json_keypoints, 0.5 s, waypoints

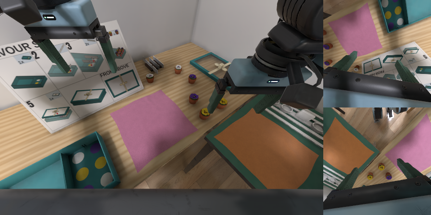R 391 -184 195, 0 0 -100, 0 100 0, 110. L 467 178 261, 0 0 -100, 0 100 0, 110. Base. Head 0 53. Camera 216 0 431, 60 0 -80, 0 -100 0
{"right": {"points": [391.1, -184.3, 315.2, 391.4, -249.3, 195.2, 391.4, -119.3, 195.1]}, "left": {"points": [466.7, 178.2, 381.2, 466.8, 242.8, 261.0, 466.8, 112.8, 261.4]}, "base": [0.0, 0.0, 0.000], "head": [0.001, 0.929]}

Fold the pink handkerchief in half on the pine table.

{"right": {"points": [388.7, -162.5, 303.8, 392.4, -203.7, 183.8, 385.8, -121.1, 183.8]}, "left": {"points": [479.7, 167.0, 361.1, 476.2, 211.4, 240.9, 483.5, 121.7, 241.2]}, "base": [0.2, 0.0, 0.000]}
